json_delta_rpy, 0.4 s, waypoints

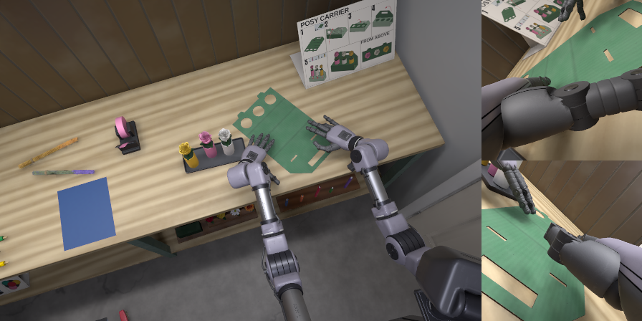R 722 -62 813, 25 18 -95, 77 56 31, 44, tips 64 89 68, 30 143 97, 5 153 102, -16 106 122, -45 124 83. L 719 209 797, 14 -1 -99, -76 64 -12, 96, tips 118 1 52, 30 -143 98, 5 -154 102, -20 -145 97, -45 -123 84. Base. Camera 244 283 2144, 35 -1 -94, -22 -97 -8

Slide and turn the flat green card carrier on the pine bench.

{"right": {"position": {"x": -1.6, "y": -1.4, "z": -24.5}, "rotation": {"roll": 0.0, "pitch": 0.0, "yaw": -0.4}, "thumb": {"thumb_x": -0.8, "thumb_y": -0.6, "thumb_z": 0.5}, "index": {"index_x": 0.4, "index_y": 0.1, "index_z": -0.1}, "middle": {"middle_x": 0.0, "middle_y": 0.5, "middle_z": -0.5}, "little": {"little_x": -0.5, "little_y": 1.0, "little_z": -1.4}}, "left": {"position": {"x": -0.9, "y": -2.3, "z": -24.2}, "rotation": {"roll": 0.0, "pitch": 0.0, "yaw": -0.4}, "thumb": {"thumb_x": 0.2, "thumb_y": 0.7, "thumb_z": 0.3}, "index": {"index_x": -0.3, "index_y": -0.9, "index_z": -1.7}, "middle": {"middle_x": 0.0, "middle_y": 0.8, "middle_z": 0.6}, "ring": {"ring_x": 0.4, "ring_y": -0.1, "ring_z": -0.1}, "little": {"little_x": 0.5, "little_y": -0.1, "little_z": 0.0}}, "base": {"forward": 0.1, "left": 0.1, "turn_left": 0.0}}
